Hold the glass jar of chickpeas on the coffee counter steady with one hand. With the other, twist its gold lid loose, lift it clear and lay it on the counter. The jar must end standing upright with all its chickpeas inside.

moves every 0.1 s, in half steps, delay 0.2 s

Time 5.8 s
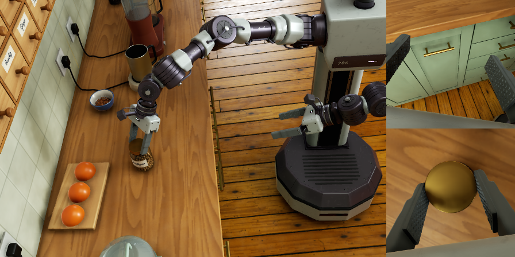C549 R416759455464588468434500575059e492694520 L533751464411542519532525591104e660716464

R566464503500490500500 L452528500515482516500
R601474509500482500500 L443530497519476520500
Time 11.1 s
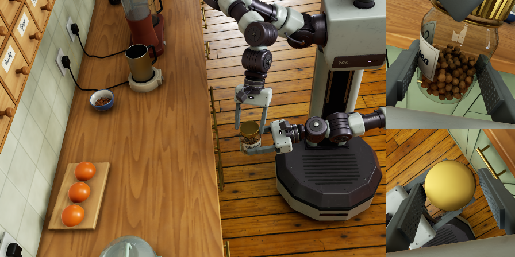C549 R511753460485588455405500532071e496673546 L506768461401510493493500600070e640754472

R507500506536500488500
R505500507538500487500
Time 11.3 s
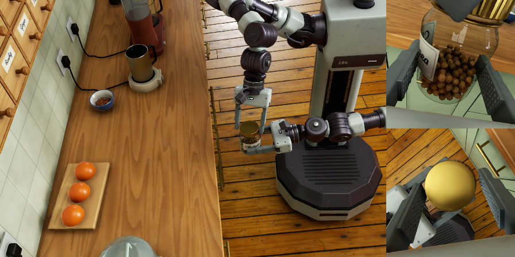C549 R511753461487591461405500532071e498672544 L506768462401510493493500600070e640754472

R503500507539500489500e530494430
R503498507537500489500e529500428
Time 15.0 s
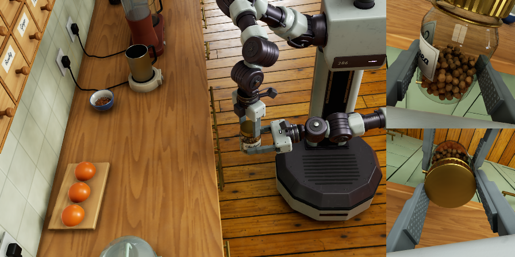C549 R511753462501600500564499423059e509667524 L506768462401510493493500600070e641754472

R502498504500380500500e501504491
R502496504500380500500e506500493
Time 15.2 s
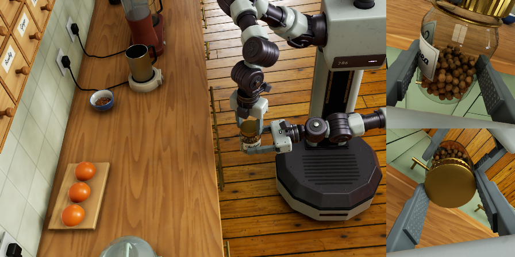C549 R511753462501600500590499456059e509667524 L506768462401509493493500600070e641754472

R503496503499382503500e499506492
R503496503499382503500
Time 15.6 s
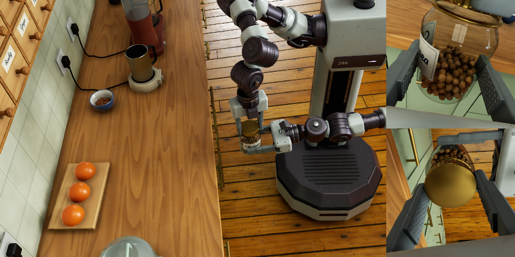C549 R511753462501600500593499536059e509667524 L506768462401510493493500600070e640754472

R501496502500390500500
R501496502498402501500e500502494
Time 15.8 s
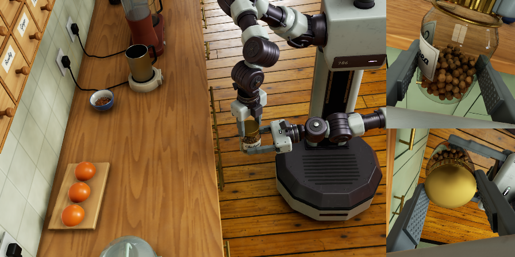C549 R512753462501600500572499570059e510667524 L506768462401509493493500600070e640754472

R503494503498428501500
R503490503498454501500
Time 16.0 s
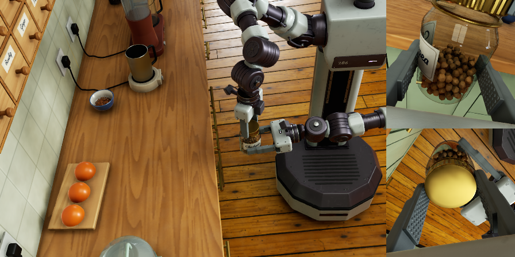C549 R511752462501600501540499592059e510667523 L506768462401510493493500600070e640754472

R502492504501478502500
hold
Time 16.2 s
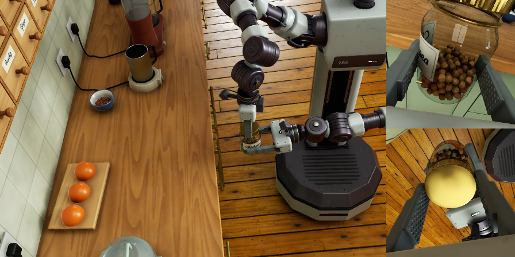C549 R511752462500600500513500599059e509667524 L506768462401510493493500600070e640754472

R503498501500498500500
hold
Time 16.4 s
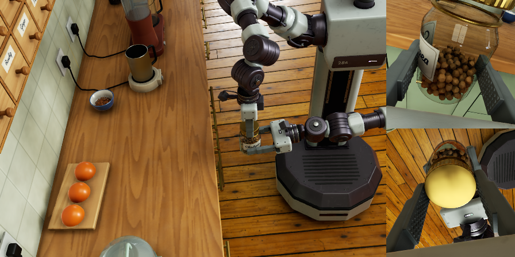C549 R511751462500600500504500600059e510666524 L506768462401510493493500600070e640754472

hold
R502478504
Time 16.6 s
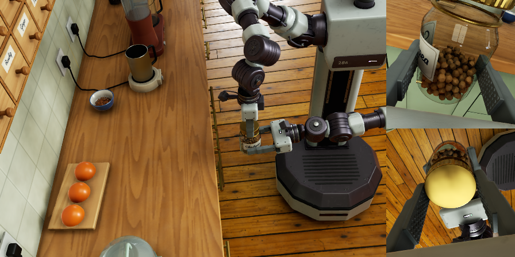C549 R511751462500600500503500600059e510666524 L506768462401510493493500600070e640754472

R498462505500502500500
R473458518500510500500e502494510
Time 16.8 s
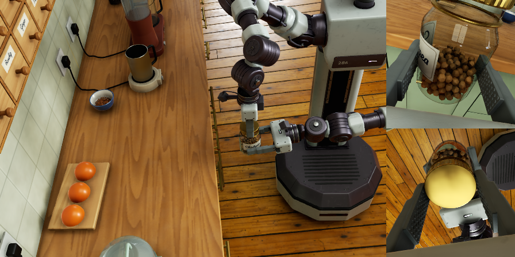C549 R511752462500600500503500600059e510666524 L506768462401510493493500600070e640754472

R441470530500520500500
R413488542500528500500
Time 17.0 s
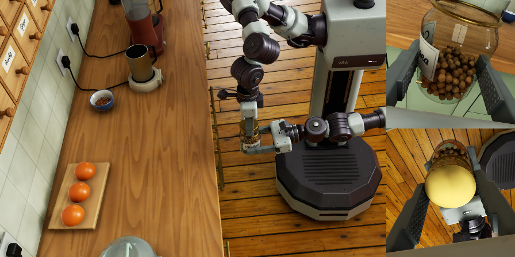C549 R511748462500600500503500600059e512664525 L506768462401510493493500600070e640754472

R402502546501532502500e481506523
R402518546501534502500e478512520
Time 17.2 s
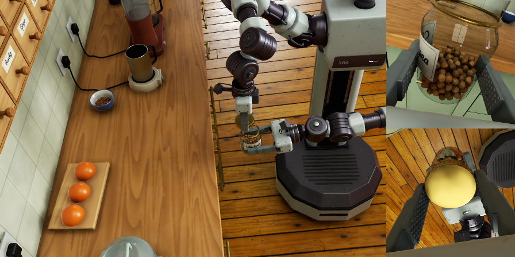C549 R506745464501600500509500600059e510665527 L506768462401510493493500600070e640754472

R406528545501536502500
R412542543501534502500
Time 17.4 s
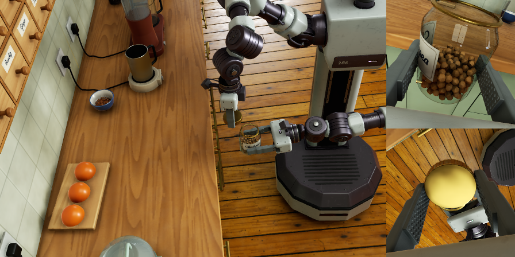C549 R496745469501600500520500598059e508665530 L506768462401510493493500600070e640754472

R413552542501534502500
R415556541501534502500e468536507
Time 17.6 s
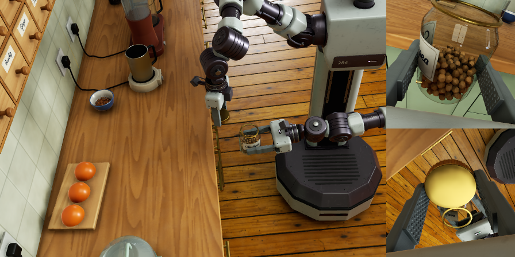C549 R486748473501600500532499595059e505667533 L506768462401510493493500600070e640754472

R417558540499534503500
R421560539499534503500
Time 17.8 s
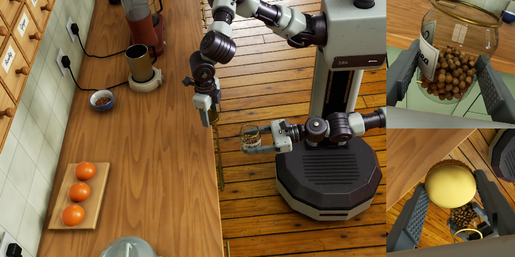C549 R477753477501600501543499590059e501671534 L506768462401510493493500600070e640754472

R428566536499534503500
R443576530500532500500
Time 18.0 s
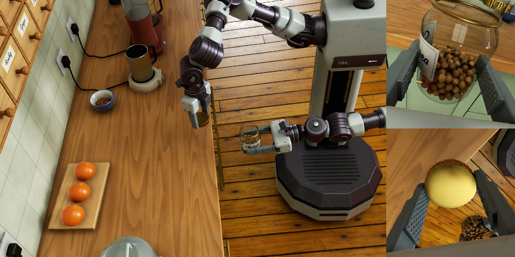C549 R469759481501600501553499585059e498674535 L506768462401510493493500600070e640754472

R461582520500528500500
R481568512501520502500
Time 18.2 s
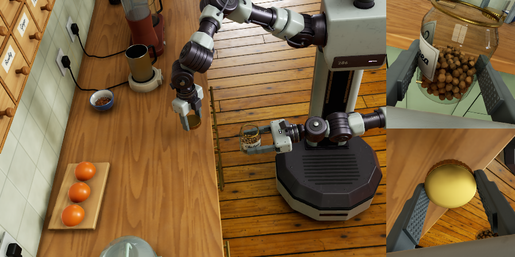C549 R461766484500600500563500578059e494679536 L506768462401510493493500600070e641754472

R496548506499512503500
R505522502
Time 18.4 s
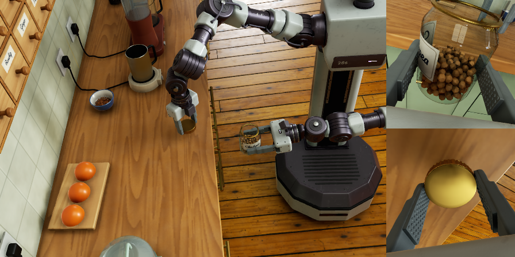C549 R456774486501600500570499571059e490685536 L506768462401510493493500600070e641754472

hold
hold
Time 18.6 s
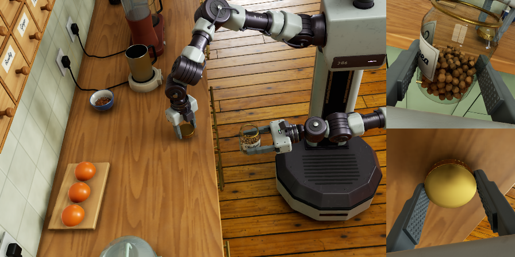C549 R455780487500600501574499567059e489688537 L506768462401510493493500600070e641754472

hold
hold
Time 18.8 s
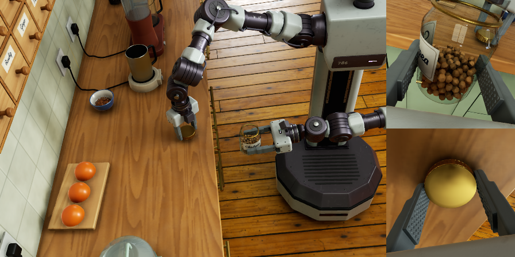C549 R455781487500600500574500567059e488689537 L506768462401510493493500600070e641754472

R501504502
R503512503
R503512503
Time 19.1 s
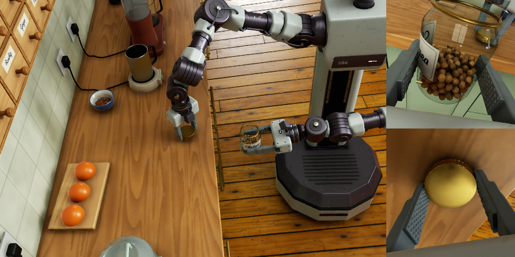C549 R455781487500600500574500567059e488689537 L506768462401510493493500600070e641754472

R503506503500500500510
hold
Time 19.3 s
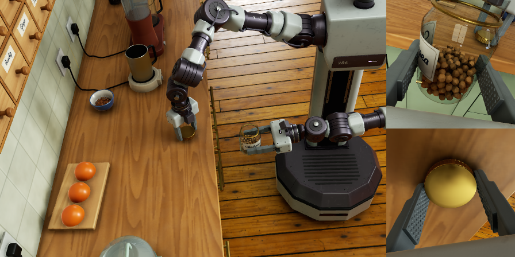C549 R455782487500600500574500567059e488689537 L506768462401510493493500600070e641754472

hold
R503498501
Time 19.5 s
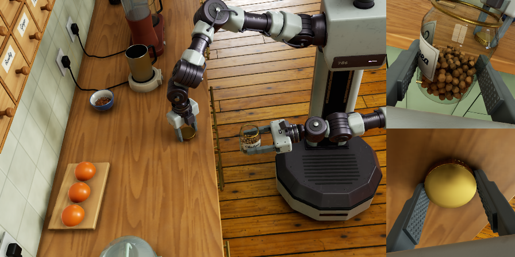C549 R455783487500600500574500567060e488690537 L506768462401510493493500600070e641754472

hold
hold
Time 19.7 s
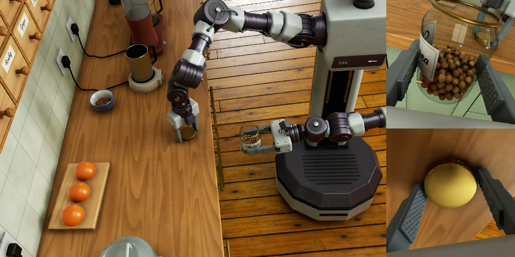C549 R455783487500600500574500567070e488690537 L506768462401510493493500600070e641754472

R503480503
R503458503500500500521
R512428497495506498500
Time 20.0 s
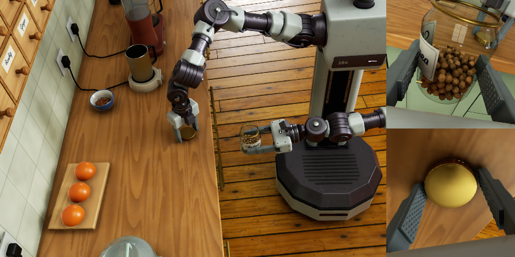C549 R455783487500600500574500567070e488690537 L506768462401510493493500600070e641754472

R527410493488514496500
R546408486482522492500
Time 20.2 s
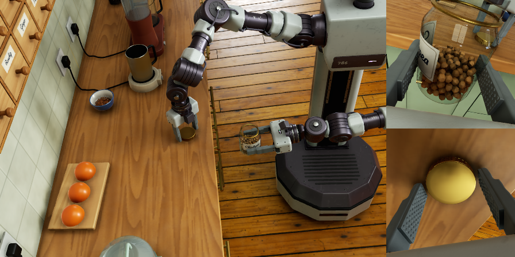C549 R455780487500600500574500567070e489688537 L506768462401510493493500600070e641754472

R562420483479528491500
R571430478477530490500e500488558
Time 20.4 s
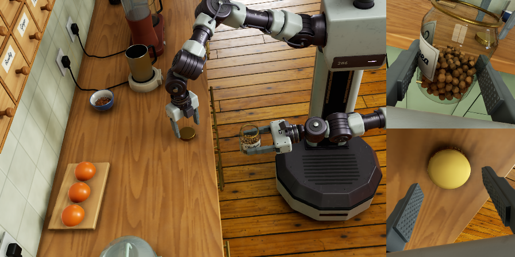C549 R457772486501600496577501564084e490684540 L506768461401510493493500600070e641754472

R576432475477530490500e498494559
R580434474477530490500e497500551
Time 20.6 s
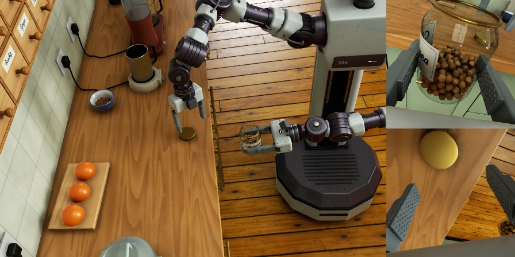C549 R463763484504599489583503556091e490682546 L506768462401510493493500600070e641754472

R582440473477530490500e500498548
R587450471477530490500
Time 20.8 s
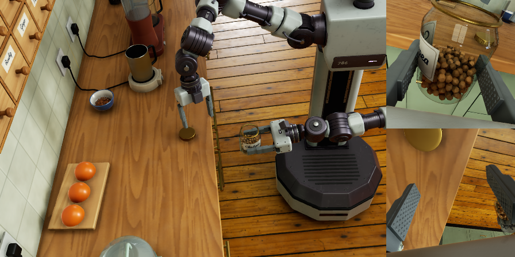C549 R470757481505598480588505547091e490681553 L506768462401510493493500600070e641754472

R592458471477530490500
R594472470477530490500
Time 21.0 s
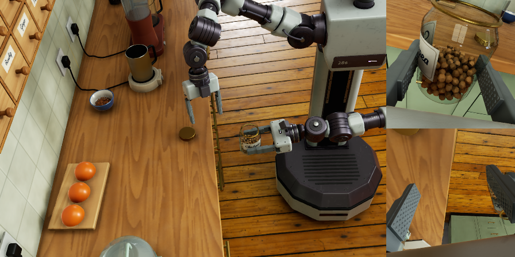C549 R478751478505596472593506537091e490681559 L506768462401510493493500600070e641754472

R593484469477530490500
R593494469477528490500
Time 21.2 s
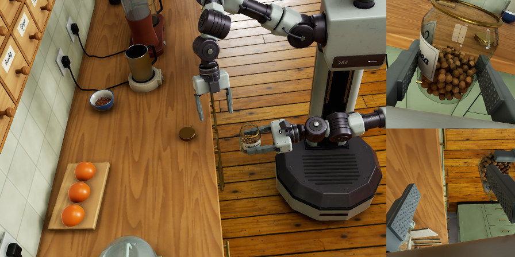C549 R487747475505593464596506527091e490682563 L506768462401510493493500600070e640754472

R588498473477526490500
R572498479482522492500
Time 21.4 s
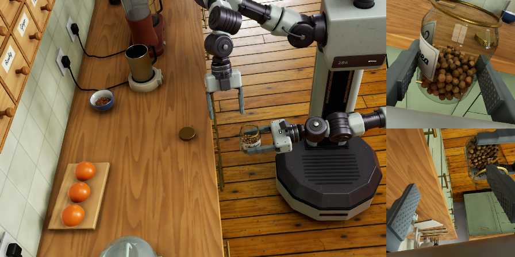C549 R496745472503590456599504516091e488684564 L506768462401510493493500600070e640754472

R550498486489516494500
R527498493494508496500
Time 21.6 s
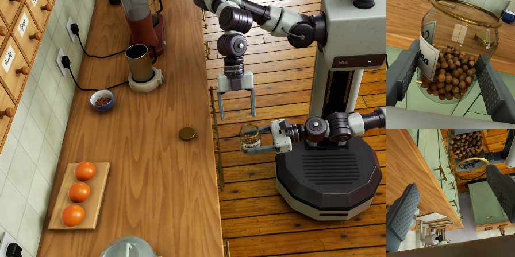C549 R505745468501586448600502506091e487686564 L506768462401510493493500600070e640754472

R511498500
hold
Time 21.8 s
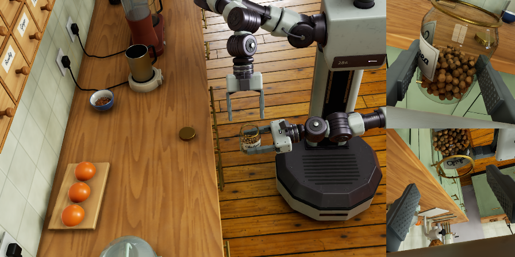C549 R510745466499583445600501500091e488685563 L506768462401510493493500600070e640754472

hold
hold
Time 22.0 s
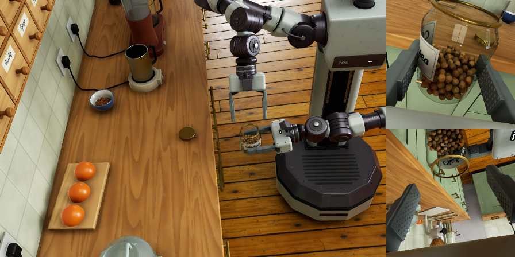C549 R511745466499583444600500499091e488685563 L506768462401510493493500600070e640754472

R502518495
R503540486500500500494
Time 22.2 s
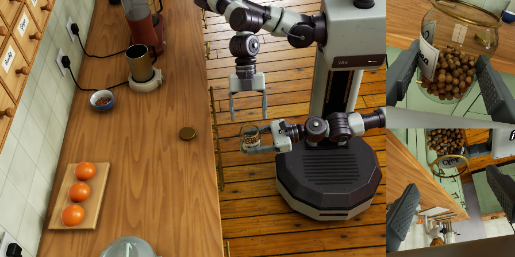C549 R511745466500583444600500499091e488685563 L506768462401510493493500600070e640754472

R503568475
R501580471
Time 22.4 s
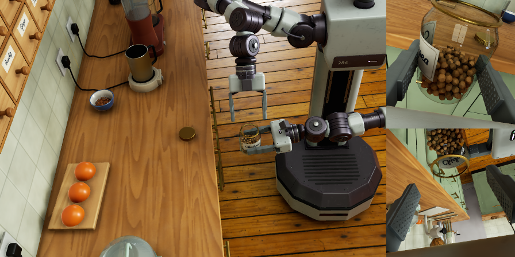C549 R511746466500583444600500499091e488685562 L506768462401510493493500600070e640754472

R503572475
R502546484498500501500
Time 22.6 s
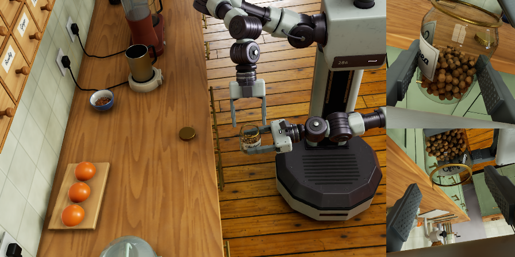C549 R511752463500583444600500499085e486687559 L506768462401510493493500600070e640754472

R502520495
hold
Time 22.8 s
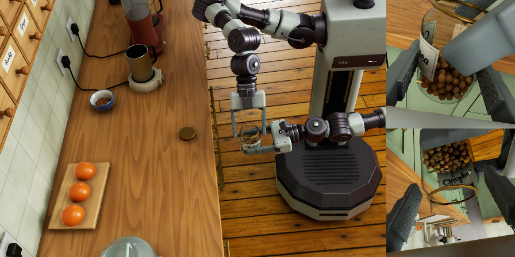C549 R511761460500583444600499499085e485690554 L506768461401510493493500600070e640754472

R503498503
R503496501500500500460
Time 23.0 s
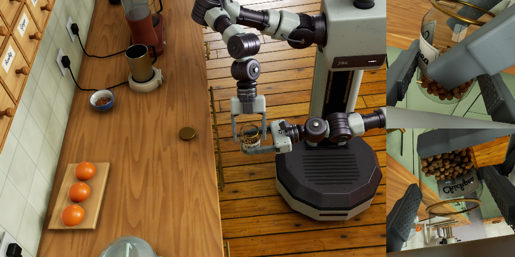C549 R511763459500583444600500499085e484691553 L506768462401510493493500600070e640754472

R503498501500500500460
R503498503500500500460
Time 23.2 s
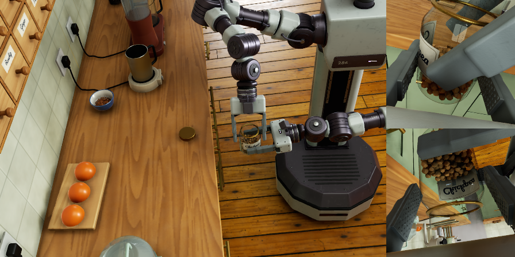C549 R511763459500583444600500499085e484692553 L506768462401510493493500600070e640754472

R503498503500500500460
R502496504500500500460
